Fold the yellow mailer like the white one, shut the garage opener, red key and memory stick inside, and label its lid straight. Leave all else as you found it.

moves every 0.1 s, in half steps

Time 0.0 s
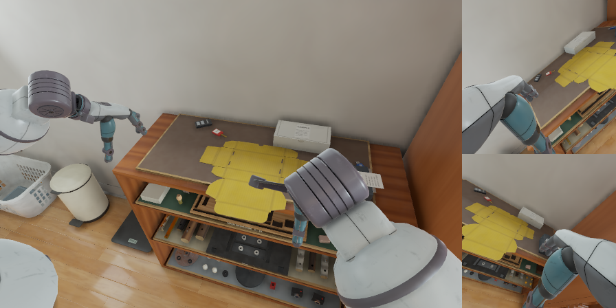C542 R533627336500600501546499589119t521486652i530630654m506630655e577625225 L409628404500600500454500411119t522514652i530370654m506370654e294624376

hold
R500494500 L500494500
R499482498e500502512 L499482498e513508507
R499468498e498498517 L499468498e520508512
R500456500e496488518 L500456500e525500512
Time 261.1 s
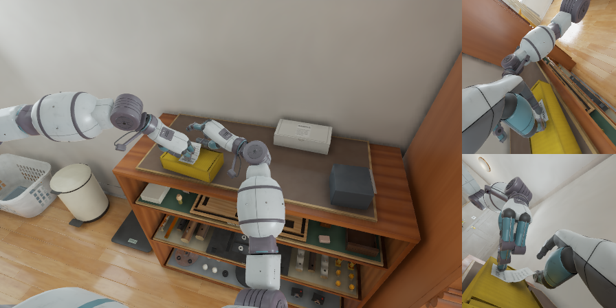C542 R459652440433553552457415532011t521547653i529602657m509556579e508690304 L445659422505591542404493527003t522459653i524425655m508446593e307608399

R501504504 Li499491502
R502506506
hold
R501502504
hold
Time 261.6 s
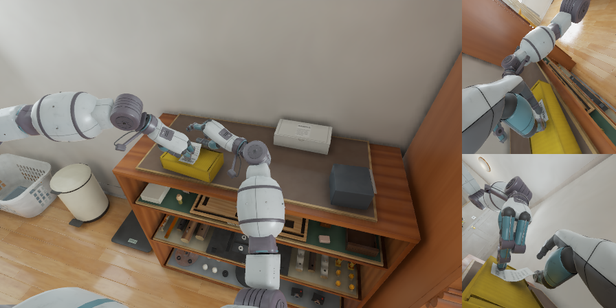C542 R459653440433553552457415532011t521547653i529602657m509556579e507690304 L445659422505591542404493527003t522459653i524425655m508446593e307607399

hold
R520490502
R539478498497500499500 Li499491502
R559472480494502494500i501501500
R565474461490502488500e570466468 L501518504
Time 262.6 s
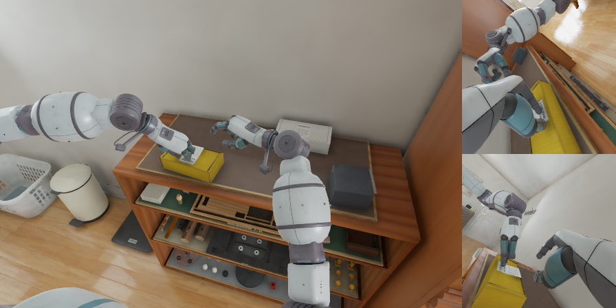C542 R486641420447572544444431545012t521547653i530603657m509556579e533676290 L445659422505591542404493527003t522459653i524425655m508446593e307607399

R573472439486502481500
R565476448487502485500e556446459
R552482459488500489500e546454465
R530492476493500492500e526472481
R511498494497500497500 Li498489503
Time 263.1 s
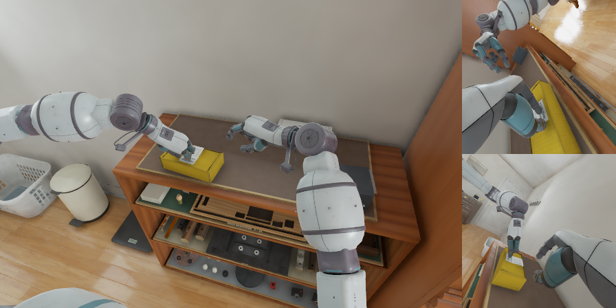C542 R499636408456581539437441552012t521547653i530603657m509556579e545664280 L445659422505590542404493527003t522459653i524425655m508446593e307607399

R501502504
R501502504
L504518505i498489502
L517514514
L528514523i498488501
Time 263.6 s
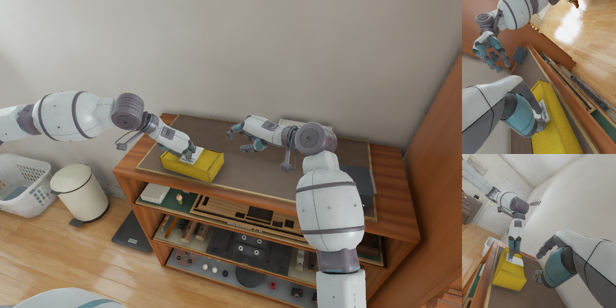C542 R499636408456581538438441552012t521547653i530603657m509556579e545664280 L446659422505591542404493527004t522459653i523424656m508446593e308607399

L533512532
L530512537
L523512541i499491501
L520514542
L512514546i499493501
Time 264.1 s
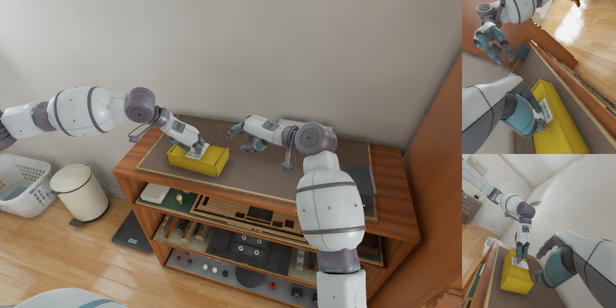C542 R499636408456581538438441552012t521547653i530603657m509556579e545664280 L453659430505591542404493527005t522459653i523421655m508446593e315608401

L504514547i499495502
L487514540
L469514529i499498501
L462514512i500501500
L463514495i501507499
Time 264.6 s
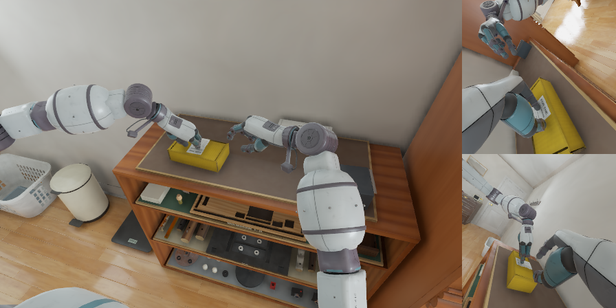C542 R499636408455581538438441552012t521547653i530603657m509556579e545664280 L449659437506591542404494527011t522459653i522411657m508446593e313609401

L470512478i502512498
L476512464i502514498
L479512459i502514498
L480510458i502512497
L480510458i502510497
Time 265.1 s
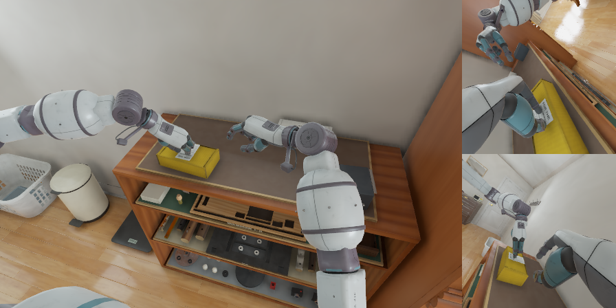C542 R499636408455581538438441552012t521547653i530603657m509556579e545664280 L443659428505590543404493526004t522459653i524425655m508446593e306610398

L483510459
L497508463
L513508469
L528508475i500499501
L535508478i499495502
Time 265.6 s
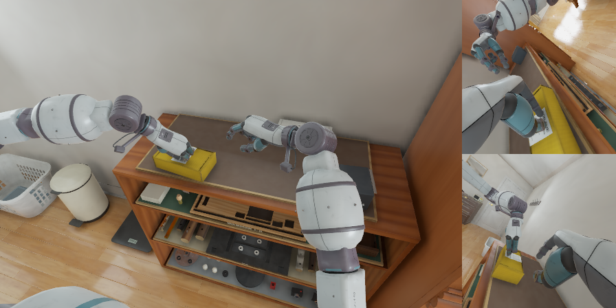C542 R499636408456581538438441552012t521547653i530603657m509556579e545664280 L445660420504590542404492526000t522459653i525435652m508446593e306610398

L526508488i499492503
Li498489503
L502508499i498488503
Li498486504
R497504503t500481501i491508498m500499514 L502506499i497485504
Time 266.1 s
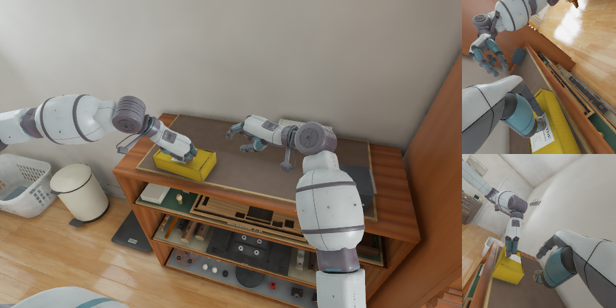C542 R499636408456581538438441552012t521547653i530603657m509556579e545664280 L447659419504591542404492526000t522459653i525432653m508446593e309611399

R480518509497500499500t500479501i491505498 L496496501i497484504
R457534516497500497500i493500498 L489488506i498485503
R435548520496500495500i498493499 L471488513i498490502
R424552524496500495500i500490500m500500501 L455492516497502499500i500503499
R419554523496500493500i500489500 L445498519i501507499e454494481
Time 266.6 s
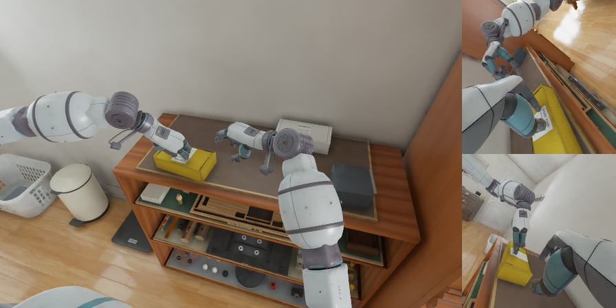C542 R485647413458584535436445553030t521526654i522600655m509555593e542668284 L441657421505591541404493527007t522459653i523418656m508446593e304610397

R421554523496500493500i500489500 L451502518i501508498e454492481
R439548519496502495500t500503499i500499500 L466510513
R456542514t500499500i500499500 L485516505
R473534508t500499500i500497500 L496514501i500501500
R483532505500500500500t500502499i500495499
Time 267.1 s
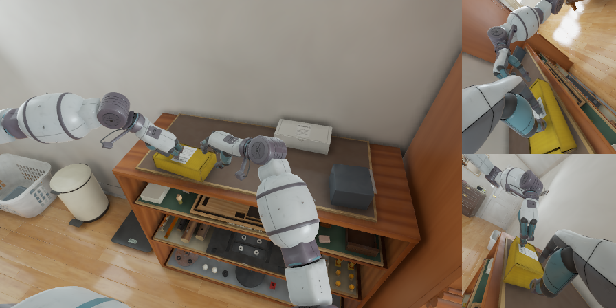C542 R472658417461586534434449555027t521526653i522592655m509555593e536673288 L435659424505591541404493528004t522459653i524425655m508446593e297610394

R489532506t500499500i500499500
R489530506i500499500
R493520504
hold
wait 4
R500498500
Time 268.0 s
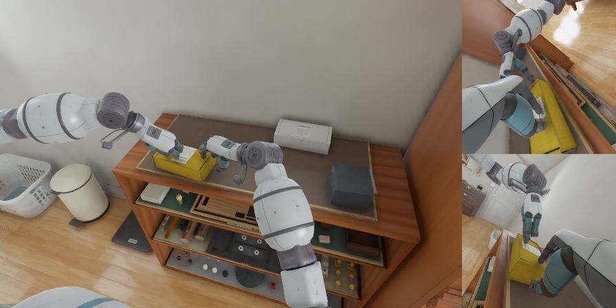C542 R470663418461586534434449555026t521526653i522591655m509555593e534675288 L435659424506591541404493528004t522459653i524425655m508446593e297610394

Li500499500
hold
hold
R500504500
R500508500
R500512500
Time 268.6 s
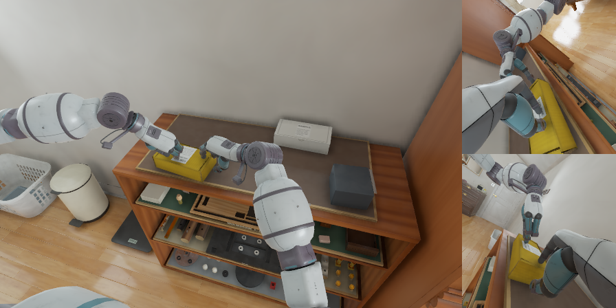C542 R470663418461586534434449555026t521526653i522591655m509555593e534675287 L435659424505591541404493528004t522459653i524424655m508446593e297610394

R500512500
R500510500
hold
R499508503
Ri500498500
hold
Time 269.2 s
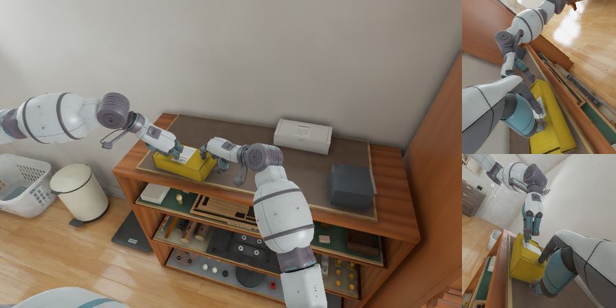C542 R470664418461585534435448555027t521526653i522591655m509555593e534676287 L434659424505591541404493527004t522459653i524424655m508446593e297610394

R499510503 L503508510
R501512502i500498500 L510510524
L514510538
R499514503i500497500 L516510543
L515510541i500498501
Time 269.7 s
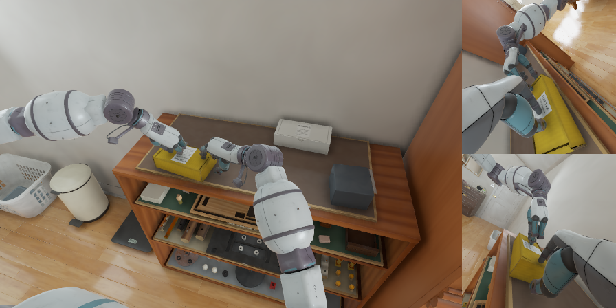C542 R471664418461585535435448555027t521526653i522592655m509555593e534676286 L437659429505591541404493528003t522459653i524426654m508446593e300610396

L515512541
Ri501495500 L516512543
R497514503 L516512543i499496502
L521512533
Ri501494499 L530512516i499495502
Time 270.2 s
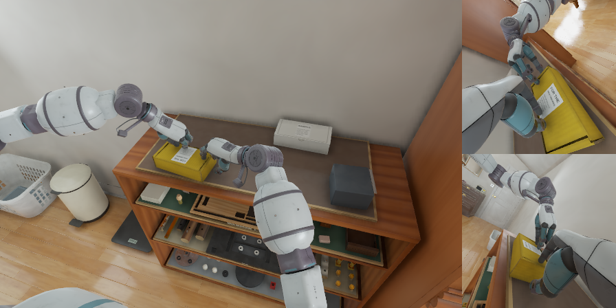C542 R471664418460585535435447555027t521526653i522592655m509555593e534676286 L442660438505591541404493528002t522459653i524428655m508446593e306611398

L535512499i499494501
R499516503 L536510489i499490502
L527508479i498488502
R499514503 L507510470i498489502
Ri501493500 L493510464i499490502
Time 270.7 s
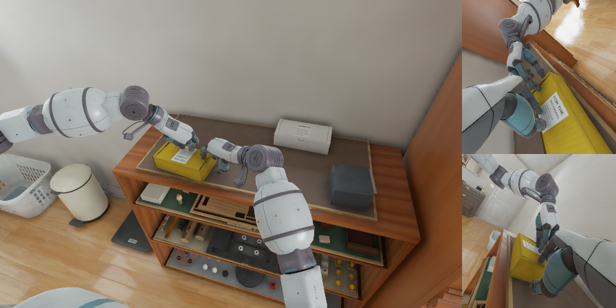C542 R471664418460585535435447555027t521526653i522592655m509555593e533676286 L447659434505591542404493527004t522459653i524424655m508446593e311612400

L486510462i499492501
Ri501492500 L484512463
Ri501492499 L485512461
L488512470i500499500
L493512485i500501500
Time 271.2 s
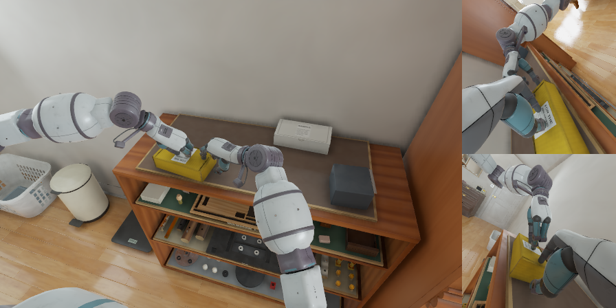C542 R470664418460585535435447555027t521526653i522591655m509555593e533676286 L443659425506591542404494527007t522459653i523418656m508446593e305613398

Li500503500
Li501504500
Ri501492499 Li501505499
R504502499t501497500i501495499 L498498501t499504500i500501499
R513482496497500499500t501493500i501499499 L496472501499500503500t500508500i500497499
R526460488t500490500i500504499 L480450510495498497500t500511500i499492499
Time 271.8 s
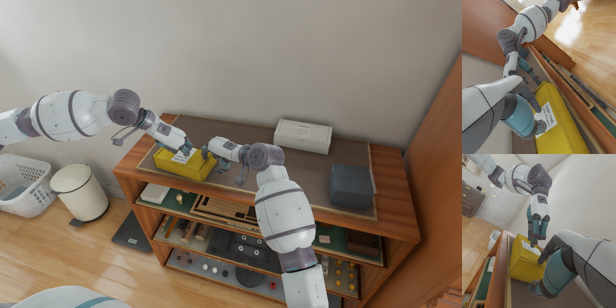C542 R471663417460585534435448555028t522523653i522589654m509555593e534676286 L443657425505591541404493527009t521463653i523420655m508446593e305612397

R536444480499502496500i499509500 L454444521485494492500t500511500i499490500e455480483
R542438472496504495500i499509501 L424454532476492489500t500511500i499489500e437488472
R545434469494506494500i499506501 L408460541471492486500t500511500i499489500e423496463
R551434467494508494500i500503500 L401466546470490484500t500511500i499489500
R552434467494508494500 L401468546470490484500t500508500
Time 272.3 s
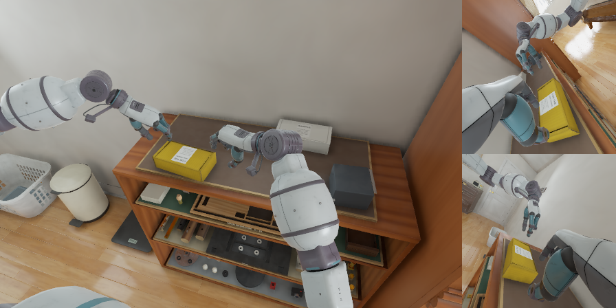C542 R484646409466588533436453560041t521515653i521600655m509555593e543666282 L422644434514597521402510519037t521481653i522402655m508446593e289610390

R551438469494506494500 L401468546468490485500
R542448474494504495500 L401468544468490485500e446504462
R526466483495504497500 L406472542471490486500e459500471
R512486492 L417474537475492487500e467502475
L443484526481494491500e481504485
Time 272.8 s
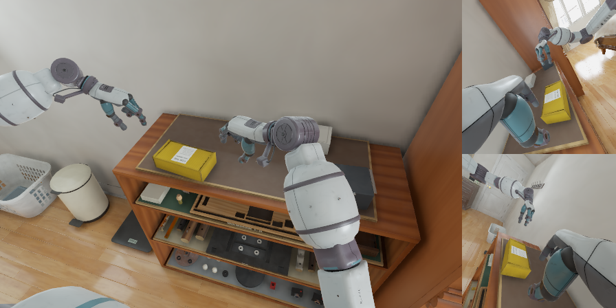C542 R492636404470590531437457564042t521515653i522600654m509555593e550657279 L399636443527596497404527507041t521484653i521400655m508446593e276611382

L474492512
L497500503
hold
R500500500
hold
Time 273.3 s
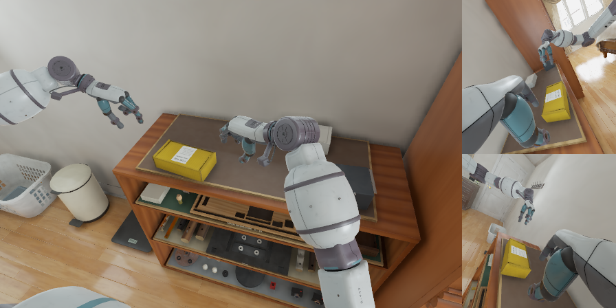C542 R492636404470590531437457564042t521515653i522600654m509555593e550657279 L398636444527596495404527506041t521484653i521400655m508446593e275611381

hold
R498500501
hold
L500502500
hold
hold
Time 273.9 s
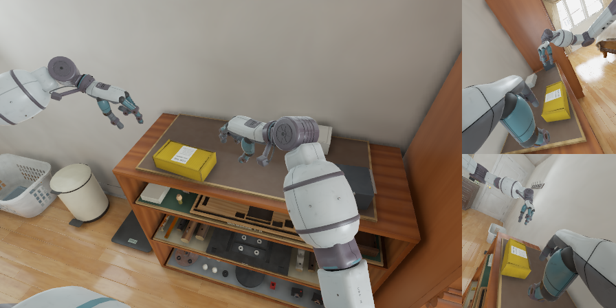C542 R492636404470590531437457564042t521515653i522600654m509555593e550657280 L398636444527596495404527506041t521484653i521400655m508446593e275611381

hold
hold
hold
hold
hold
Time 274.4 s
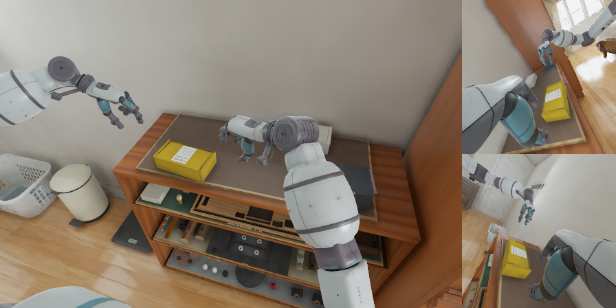C542 R492636404470590531437457564042t521515653i522600654m509555593e550657280 L397636444527596495404527506041t521484653i521400655m508446593e275611381

hold
hold
hold
hold
hold
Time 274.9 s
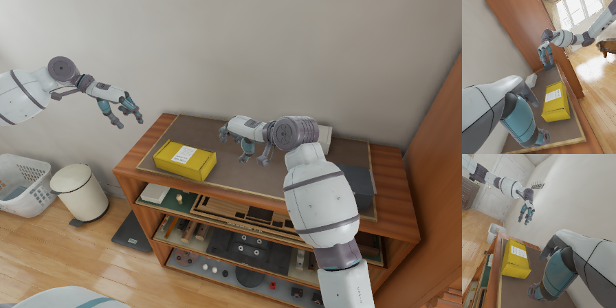C542 R492636404470590531437457564042t521515653i522600654m509555593e550657280 L397636444527596495404527506041t521484653i521400655m508446593e275611381

done
